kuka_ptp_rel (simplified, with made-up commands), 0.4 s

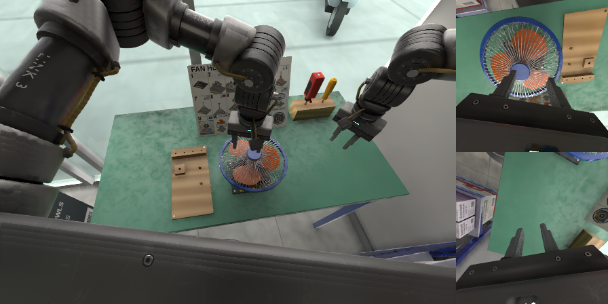R joints 107 41 -120 108 -69 7 15, 501 -311 212, 0 0 -100, 64 77 0, 34. L joints 104 -3 -107 102 -69 10 9, 440 -15 224, 0 0 -100, 9 100 0, 62. Torso joints 815. Camera 119 7 696, 53 6 -85, 11 -99 0

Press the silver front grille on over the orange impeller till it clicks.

R: PTP_REL {A1 -0.04, A2 0.02, A3 -0.03, A4 -0.17, A5 0.04, A6 0.05, A7 -0.17}
L: PTP_REL {A1 4.51, A2 10.57, A3 -0.33, A4 16.81, A5 1.37, A6 -1.07, A7 5.42}
